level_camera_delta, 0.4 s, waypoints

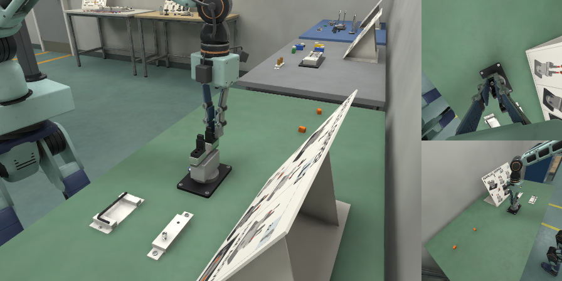R 8 333 679, 0 100 -1, 79 0 -61, 15. Base. Camera 455, 0 48 88, 100 0 0

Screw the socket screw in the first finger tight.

R498500501500428500500
